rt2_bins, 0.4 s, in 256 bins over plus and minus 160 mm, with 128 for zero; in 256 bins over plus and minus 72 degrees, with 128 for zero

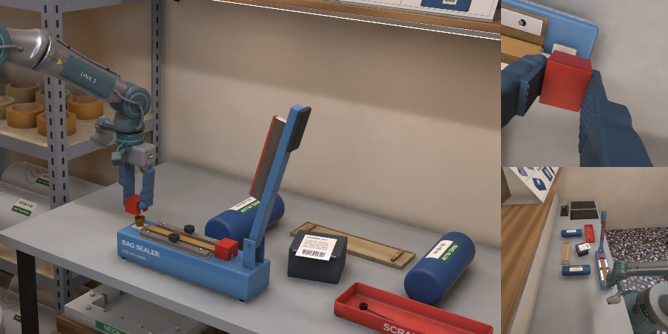R 447 -264 133, 1 0 -100, 25 97 1, 34. Base. Camera -1102 -1032 854, 90 28 -34, 31 -95 4

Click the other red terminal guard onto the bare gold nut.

0 126 122 126 128 127 128 255 128 128 128
